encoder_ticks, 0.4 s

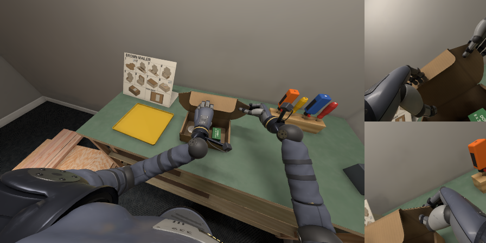R joints 25 23 -17 99 47 -43 63, 648 -109 1066, 30 89 -34, 95 -32 0, 0, tips 14 35 124, 20 48 125, 4 52 125, -12 56 121, -28 65 109. L joints 20 13 -50 118 -48 -69 58, 555 45 1054, 77 6 -64, -64 -4 -77, 68, tips 15 -4 125, 21 -88 126, 4 -87 125, -13 -90 121, -27 -88 110. Torso joints 766. Base. Head 19 49. Camera 123 26 1475, 62 22 -75, 33 -94 0
2337,2306,1857,3176,2578,1557,2764,0,14,35,124,20,48,125,4,52,125,-12,56,121,-28,65,109,2274,2197,1481,3389,1504,1261,2707,68,15,-4,125,21,-88,126,4,-87,125,-13,-90,121,-27,-88,110,766,0,0,2048,2267,2602

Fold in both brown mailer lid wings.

2337,2306,1857,3174,2579,1558,2763,0,17,43,121,20,41,122,4,49,123,-12,55,121,-28,65,109,2283,2276,1495,3447,1533,1371,2729,68,15,-4,125,21,-90,126,5,-86,126,-13,-89,122,-27,-92,108,766,0,0,2048,2266,2602
